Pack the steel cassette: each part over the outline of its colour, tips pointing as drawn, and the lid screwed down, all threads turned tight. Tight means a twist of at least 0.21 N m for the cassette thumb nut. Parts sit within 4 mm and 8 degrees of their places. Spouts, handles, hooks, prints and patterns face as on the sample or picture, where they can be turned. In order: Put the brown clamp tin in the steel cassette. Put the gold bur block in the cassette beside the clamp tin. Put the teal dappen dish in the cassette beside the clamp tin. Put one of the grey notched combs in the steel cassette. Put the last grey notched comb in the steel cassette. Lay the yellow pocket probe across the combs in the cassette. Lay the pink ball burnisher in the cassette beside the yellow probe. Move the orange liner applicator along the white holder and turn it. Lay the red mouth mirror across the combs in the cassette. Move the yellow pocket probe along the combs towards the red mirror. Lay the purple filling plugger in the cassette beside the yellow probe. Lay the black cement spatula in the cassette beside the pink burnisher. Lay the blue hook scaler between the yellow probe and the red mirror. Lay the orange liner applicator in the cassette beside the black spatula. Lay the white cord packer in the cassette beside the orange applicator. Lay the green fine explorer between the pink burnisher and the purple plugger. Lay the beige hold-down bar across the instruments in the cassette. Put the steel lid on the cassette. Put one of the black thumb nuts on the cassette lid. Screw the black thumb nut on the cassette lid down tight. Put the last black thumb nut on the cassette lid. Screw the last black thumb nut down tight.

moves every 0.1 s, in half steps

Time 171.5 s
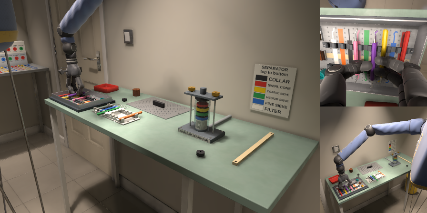C518 R379591597507600494429509570004t500485659i515512660m485512660e442449538

R498510498
hold
hold
hold
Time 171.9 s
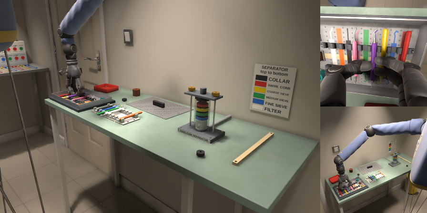C518 R379592597506600495429508570004t500485659i515511660m485512660e442450538

hold
R498500496
hold
hold
R500500496t500504497i500498499m500498499
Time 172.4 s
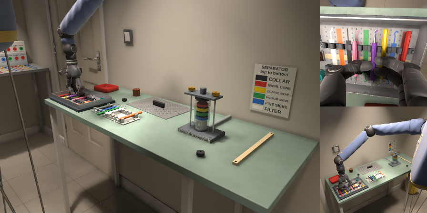C518 R379592597506600495429508570004t500485659i515511660m485512660e442450538

Rt500501499i500499500m500499500
R498498496t500499500i500501500m500501500
Rt500498500i500502500m500502500
Rt500497500i500504500m500504500
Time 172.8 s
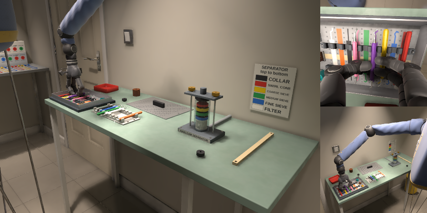C518 R379592597506600495429508570006t500484659i515512660m485512660e442450538

hold
hold
Ri500503501m500503501
R498496498e490500503
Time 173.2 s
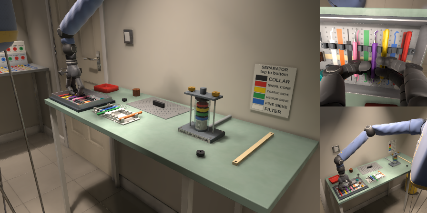C518 R379592597507600495429508570011t500482659i515515660m485515660e442450538

R498486498e494492503
R500474498e500486502
R504460496e508476501
R510452485
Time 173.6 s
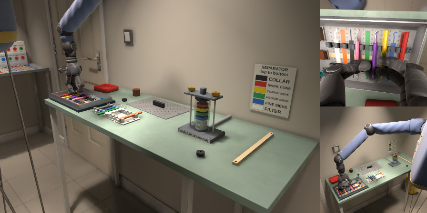C518 R379587596507600495429508570013t500482659i515517660m485517660e443445538

R534456462496500496500
R560472437493500495500
R574480422493500493500
R579486415491500493500e568484481
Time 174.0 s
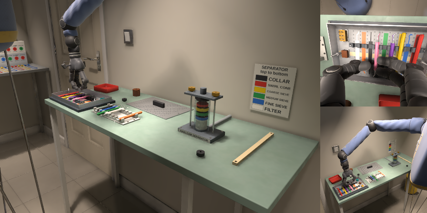C518 R391581585510599492429513569013t500482659i515517660m485517660e457440536

R581492413491500493500e566484479
R581496413491500493500
R581498415491500493500
R581502413489500491500
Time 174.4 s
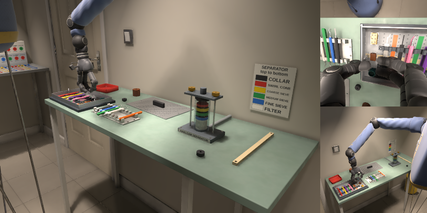C518 R409580567514598487430519569013t500482659i515517660m485517660e473436530

R581508413489500491500e554500474
R577512415491500493500e553500472
R572516424493500493500e549508473
R563518435493500493500e540514476
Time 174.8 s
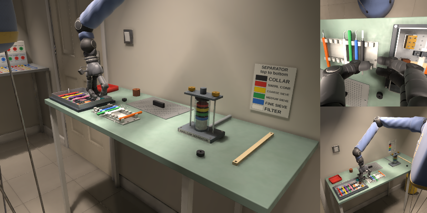C518 R426583549520596482431527567013t500482659i515517660m485517660e486436523

R545518451493500495500e526510483
R527510469
R510504485
hold
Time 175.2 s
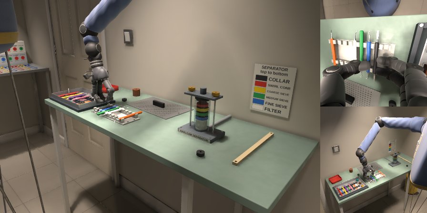C518 R433586542522595479431530566013t500482659i515517660m485517660e490437520

hold
R498510496498502498500
R498522496
R498524496
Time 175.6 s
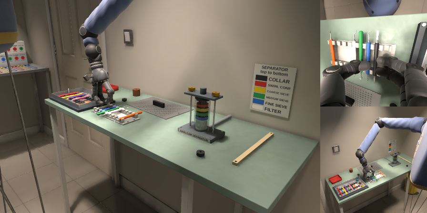C518 R433588541522595478432531567013t500482659i515517660m485517660e489439521

R498518498
R496518498
R496516498
R498508498
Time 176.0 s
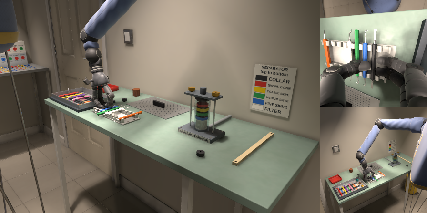C518 R433593541522595478432531567013t500482659i515517660m485517660e488443521

hold
Rt500505500i500496500m500495500
Ri500495500
Rt500505500i500495500m500495500
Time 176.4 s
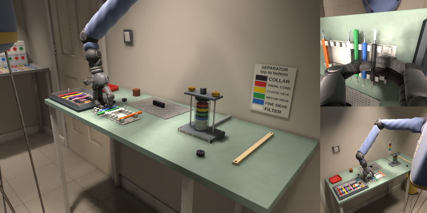C518 R433593541522595478432531567007t500485658i515514660m485514661e488443521

Rt500499500i500498500m500500499
Rt500500499i500499499m500498499
Rt500503498i500498498m500497498
Rt500505497i500497498m500496498
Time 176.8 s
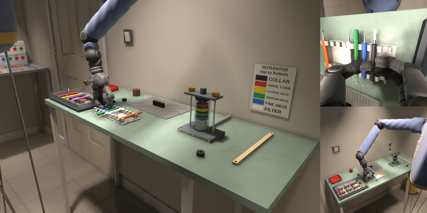C518 R433593541522595478432531567006t500485658i515513660m485513660e488443521

hold
Ri500496498m500496498
hold
hold
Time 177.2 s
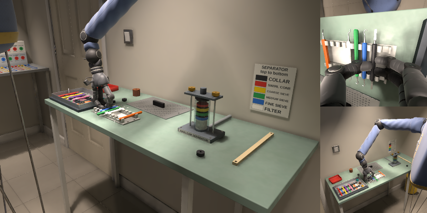C518 R433593541522595478432531567004t500486658i515512660m485512660e488443521

R498484498
R498472498
R498458500
R492448503e502468502
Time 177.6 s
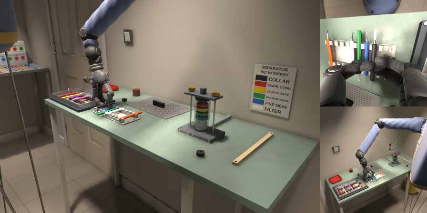C518 R433590542522595478432531567004t500486658i515512660m485512660e489440521

R474446521502502502500e493466507
R451452545504502504500e476476517
R432470564507500505500e457492527
R422488577509500507500e451506527
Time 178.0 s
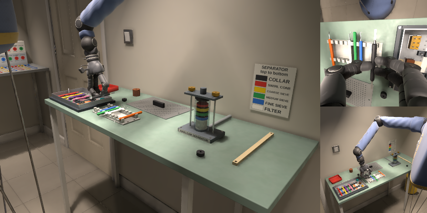C518 R424579550520596481432527568004t500486658i515512660m485512660e484434524

R416496581511500509500e447510528
R418502579511500509500e446512526
R418504579511500509500
R420510577511500509500
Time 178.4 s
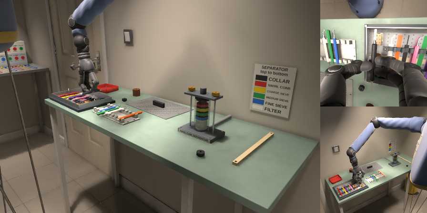C518 R407580568513598488431518570004t500486658i515512660m485512660e472436530

R427524568511498509500
R436530561509498507500
R454528543507500505500e457524513
R471520525506500503500e475518507
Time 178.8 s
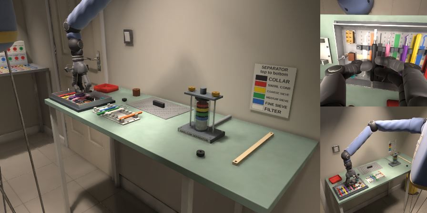C518 R394585581509599492429512570004t500486658i515512660m485512660e460442534

R487508509e492512501
hold
hold
hold
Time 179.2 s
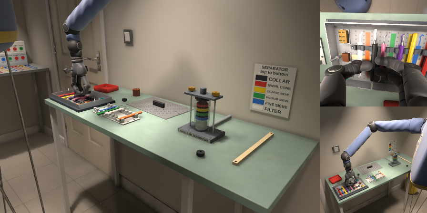C518 R392587583508600494429510570004t500486658i515512660m485512660e460443534

R500506500500500502500
R502514502
R502516500
R500514498
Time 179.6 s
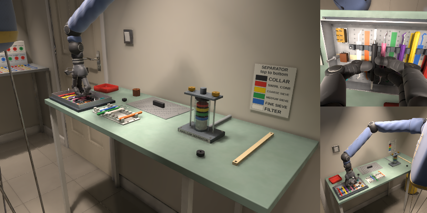C518 R392590584507600494429509570004t500486658i515512660m485512660e460445534

R498512498
R498510498
R498504498
R498500498
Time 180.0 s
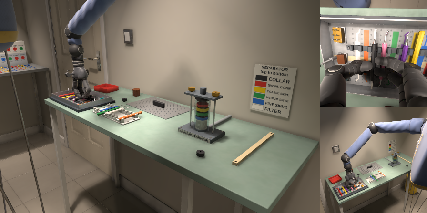C518 R392592584507600494429509570004t500486658i515512659m485512659e459447534

hold
hold
R498498498t500502499i500499500m500499500
R498494498t500501500i500499500m500499500
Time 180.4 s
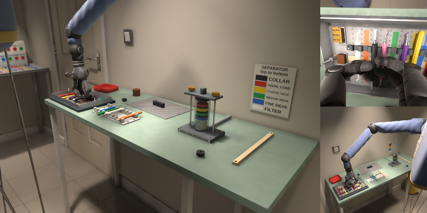C518 R392592584507600494429509570004t500485658i515512660m485512660e459447534

R498484498t500498500i500502500m500502500
R500472498t500497500i500503500m500503500
R503458494
R510452485i500502500m500502500e518468498
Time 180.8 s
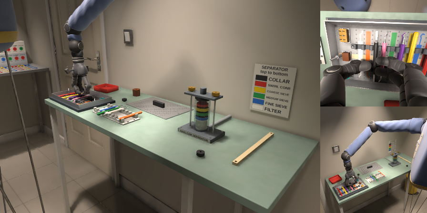C518 R393586583507600495429509570010t500483658i515515660m485515660e462444534

R534458460496500496500i500502500m500502500e531468493
R559468435491500493500e552474480
R574480420491500493500e562482475
R580486417491500491500e563486471
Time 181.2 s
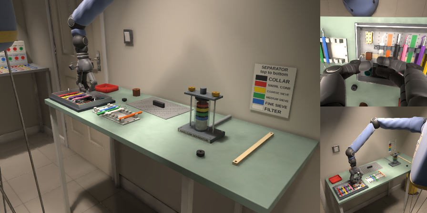C518 R406580569511599490430514570012t500482658i515516660m485516660e472437530

R581494413489500491500e559492472
R581498413489500491500e555494472
R581506413489502491500e551500472
R579512415489502489500
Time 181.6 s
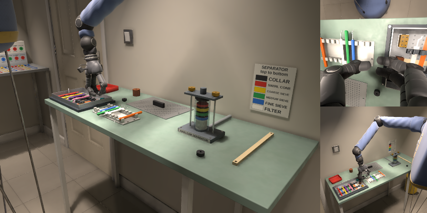C518 R425581551517597483431524569012t500482658i515516660m485516660e486435523

R572518422491500491500
R561518433493500493500
R545518449493500495500
R527512469496500496500
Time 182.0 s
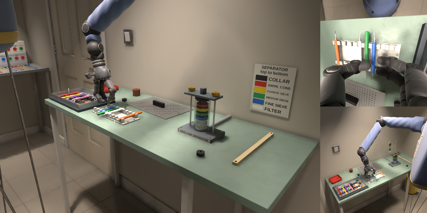C518 R437585538521596479432530567012t500482658i515516660m485516660e494437517

R510504485
hold
hold
R498496498500500498500
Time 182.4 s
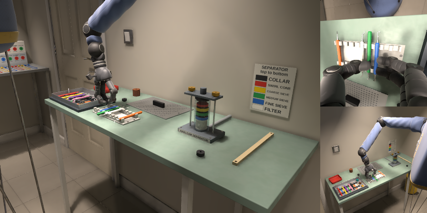C518 R438586537521595479432530567012t500482658i515516660m485516660e495438517

hold
R498500498
R496510498e489506507
R494522497
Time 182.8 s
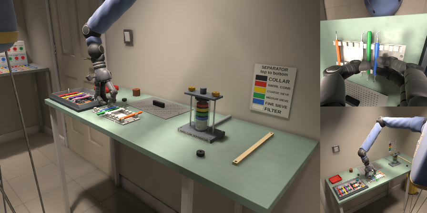C518 R438587537522595478433531567012t500482658i515516660m485516660e494438517

R494524497
R496520498498500500500
R498516498
R498514496
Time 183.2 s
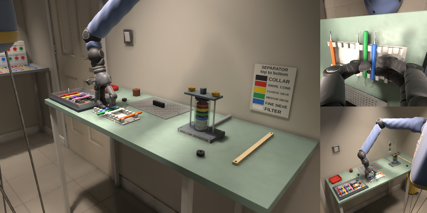C518 R437592537522595477433532567012t500482658i515516660m485516660e492441518

R498508498
hold
hold
Rt500504500i500496500m500496500
Rt500505500i500495500m500495500
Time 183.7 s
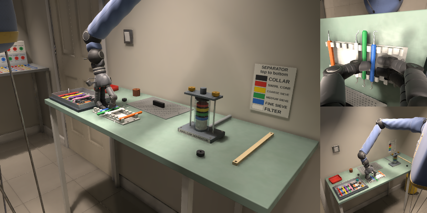C518 R437593537522595477433531567010t500483658i515516660m485516660e492442518

Rt500505500i500495500m500495500
Rt500499500i500495500m500499500
Rt500500499i500499499m500499499
Rt500502498i500499498m500498498
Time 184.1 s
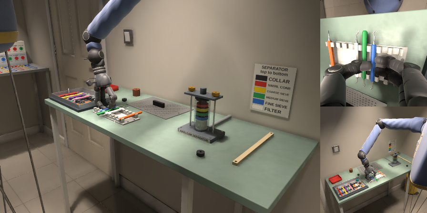C518 R437593537522595477433531567006t500484659i515512661m485513660e492442518

Rt500505497i500498498m500497498
hold
Rm500497499
Ri500497499
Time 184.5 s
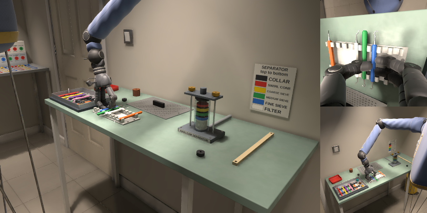C518 R437593537522595477433531567004t500486658i515512660m485512660e492442518

hold
Rt500505498
hold
R498496498
R498486498
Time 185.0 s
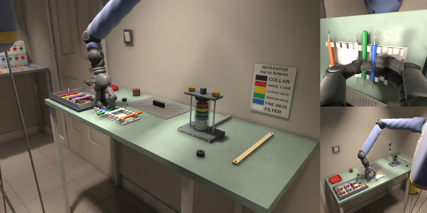C518 R437593537522595477433531567004t500486658i515512660m485512660e492442518

R498474498
R498458498
R494448501
R476446521502500500500e487468511
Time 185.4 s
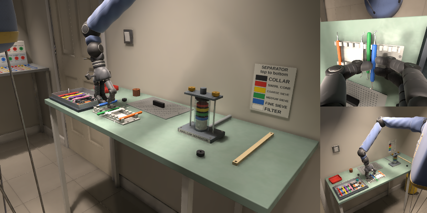C518 R437584538522595478433531567004t500486658i515512660m485512660e494438518

R453452545504500502500e468470523
R431470566504500504500
R420488577505500506500
R418498581505500506500
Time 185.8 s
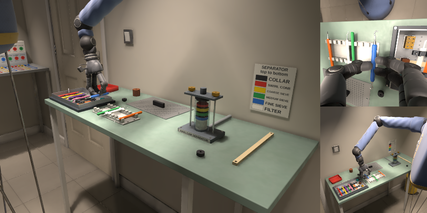C518 R422579552519596481432527568004t500486658i515512660m485512660e484434524

R418500579507500505500e428510538
R418498579509500505500
R418496579509498505500
R418498579507498505500
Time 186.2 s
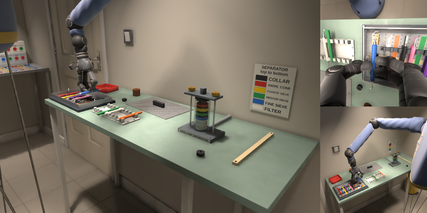C518 R404579570515598485430521568004t500486658i515512660m485512660e469436531

R418500579507500505500e424514526
R418502579509500505500e422514524
R418502581509500505500e422518520
R418508579509500505500e418528519
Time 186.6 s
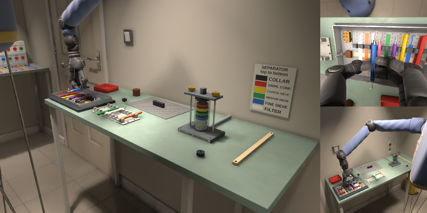C518 R387580588511599489430516569004t500486658i515512660m485512660e451439537

R422516577509500505500e411530517
R427524570509500505500e413534513
R436526561507500505500e418536509
R454522543506500503500
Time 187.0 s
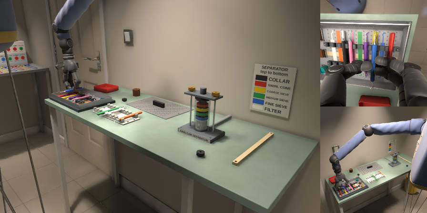C518 R372586603508599492429511570004t500486658i515512660m485512660e433445540

R471514527
R487504511
hold
R500498498
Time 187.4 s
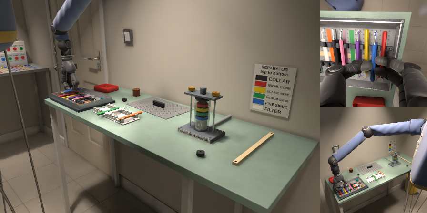C518 R370587605508600494429510570004t500486658i515512660m485512660e428448540

hold
hold
R498504496500500502500
R497512494
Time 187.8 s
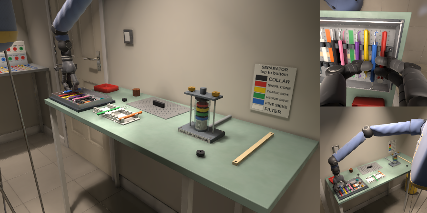C518 R370588605507600494429509570004t500486658i515512660m485512660e429448540

R499514494500500502500
R498514496
R498512498
R498512498
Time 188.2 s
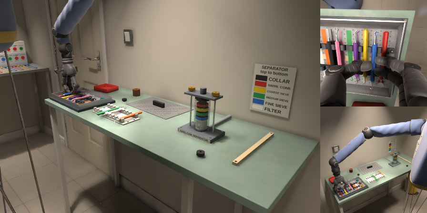C518 R369592605506600494429508570004t500486658i515512660m485512660e429451540

R498504498500500500500
R498500498
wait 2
Rt500502498i500498499m500499499
R498498498t500499500i500499500m500499500
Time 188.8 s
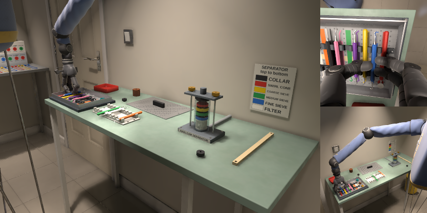C518 R369592605506600494429508570004t500486658i515512660m485512660e428452540

Rt500498500i500502500m500502500
Rt500497500i500503500m500503500
Ri500504500m500504500
hold
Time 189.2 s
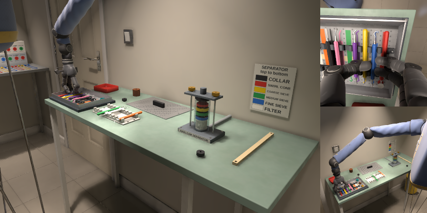C518 R369592605506600494429508570008t500483659i515513659m485513659e428452540

Ri500503501m500503501
Ri500503501m500503501
R498492498i500503501m500503501
R498480498i500504501
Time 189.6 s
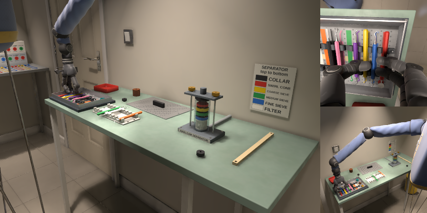C518 R370592605506600494429508570011t500482658i515515659m485516659e429451540

R498464500m500502501
R498450498i500500501m500500501
R507442489i500499500m500499500e520464502
R522436476500500502500e552454496
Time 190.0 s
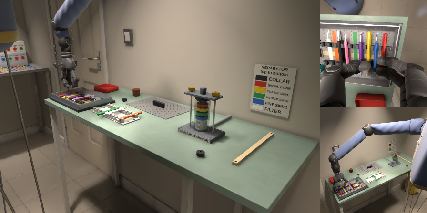C518 R370583604506600494429508570013t500482658i515517660m485517660e433445540

R543448455503500506500e589464490
R565472433505500508500e620476477
R578494417507500507500
R581498415507500507500
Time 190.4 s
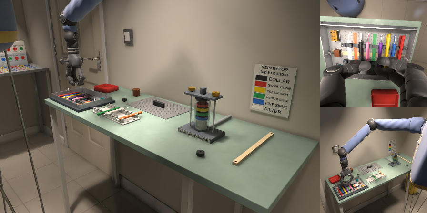C518 R385576590501600500429501570012t500482658i515517660m485516660e458437535

R583500413507500509500
R581498413507502509500e632498440
R581498413507502509500e624494435
R581496413505500508500
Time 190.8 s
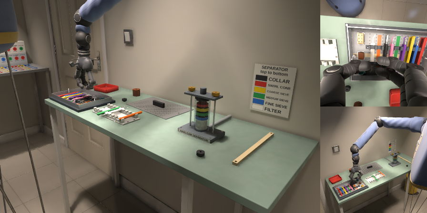C518 R403576572495600506429492570012t500482658i515517660m485516660e486436523

R583498413505500508500
R583500413507500509500e617506409
R583498415507500509500e616498401
R583496415507500509500e611502392
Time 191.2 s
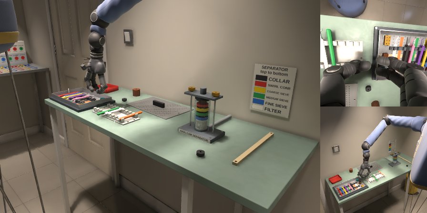C518 R421576553488599512430483569012t500482658i515517660m485516660e512436503

R581498415507500507500e605504386
R581500413507500507500e600506377
R581502415507500507500e595504369
R581506415509500509500e587506358
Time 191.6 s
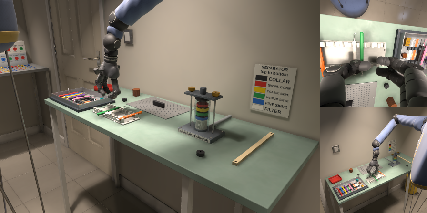C518 R439577535483597517431475568012t500482658i515517660m485516660e533436478

R579512415509500509500
R581522415507500507500
R576528421507500507500
R567528431507500507500
